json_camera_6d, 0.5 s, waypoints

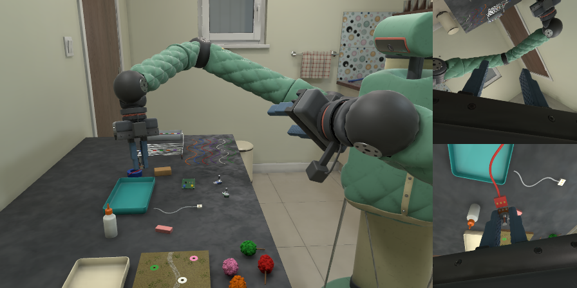R -204 55 900, 11 99 8, 88 -13 46, 15. L 130 -44 630, -42 -8 90, -70 -60 -39, 50. Camera 464, -1 -96 -30
{"right": {"position": [-0.204, 0.055, 0.900], "rotation": [-0.462, -0.021, 0.887, 0.880, -0.133, 0.455], "gripper": 0.015}, "left": {"position": [0.130, -0.044, 0.630], "rotation": [-0.573, 0.796, -0.196, -0.702, -0.599, -0.385], "gripper": 0.050}}

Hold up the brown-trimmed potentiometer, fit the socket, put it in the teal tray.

{"right": {"position": [-0.261, 0.116, 0.950], "rotation": [-0.320, -0.274, 0.907, 0.947, -0.097, 0.305], "gripper": 0.000}, "left": {"position": [0.130, -0.044, 0.630], "rotation": [-0.572, 0.796, -0.196, -0.702, -0.599, -0.385], "gripper": 0.050}}
